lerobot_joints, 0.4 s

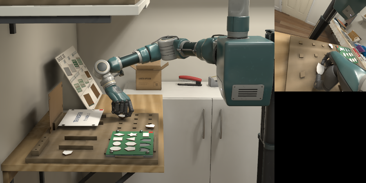R joints 86 55 -101 77 122 -95 -122, 477 -287 26, 0 -1 -100, -78 63 -1, 20, tips 17 22 107, 17 70 108, 7 44 67, -10 40 59, -21 40 54. Torso joints 712. Base. Camera 332 1579 571, 4 -97 -23, -100 -4 -1
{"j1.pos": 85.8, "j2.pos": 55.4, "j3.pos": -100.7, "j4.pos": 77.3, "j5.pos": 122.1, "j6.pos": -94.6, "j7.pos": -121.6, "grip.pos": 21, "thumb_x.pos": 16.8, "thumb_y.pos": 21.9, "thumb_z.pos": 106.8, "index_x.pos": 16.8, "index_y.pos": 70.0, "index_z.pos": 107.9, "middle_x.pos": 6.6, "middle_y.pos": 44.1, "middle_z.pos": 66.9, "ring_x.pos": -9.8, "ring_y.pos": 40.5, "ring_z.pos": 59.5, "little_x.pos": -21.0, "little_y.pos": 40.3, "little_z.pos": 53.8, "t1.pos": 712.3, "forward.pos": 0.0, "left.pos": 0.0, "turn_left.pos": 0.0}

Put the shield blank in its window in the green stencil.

{"j1.pos": 89.2, "j2.pos": 59.2, "j3.pos": -101.1, "j4.pos": 86.4, "j5.pos": 126.2, "j6.pos": -86.7, "j7.pos": -105.2, "grip.pos": 6, "thumb_x.pos": 16.7, "thumb_y.pos": 27.7, "thumb_z.pos": 104.6, "index_x.pos": 17.8, "index_y.pos": 62.0, "index_z.pos": 105.0, "middle_x.pos": 6.6, "middle_y.pos": 44.1, "middle_z.pos": 62.8, "ring_x.pos": -9.7, "ring_y.pos": 42.0, "ring_z.pos": 56.5, "little_x.pos": -21.3, "little_y.pos": 41.3, "little_z.pos": 51.1, "t1.pos": 709.8, "forward.pos": 0.0, "left.pos": 0.0, "turn_left.pos": 0.0}
